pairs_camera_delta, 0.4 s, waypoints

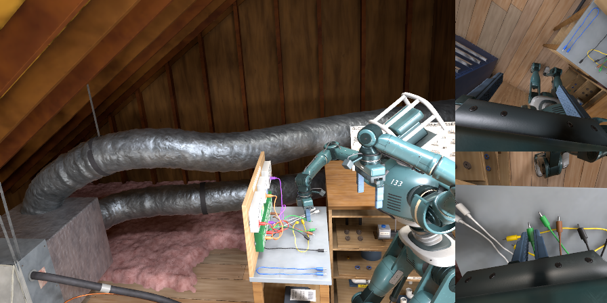R 403 334 1926, 17 93 31, 4 31 -95, 12. L 461 146 1248, 11 94 32, -14 -31 94, 110. Base. Camera 1038, -11 -94 -32

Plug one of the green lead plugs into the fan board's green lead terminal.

R: position x=-11 y=-40 z=-26 rotation rx=+1.4 ry=+13.3 rz=+2.2 grip=-11 | L: position x=+0 y=+0 z=+0 | base forward=-1 left=+0 turn_left=+0.0
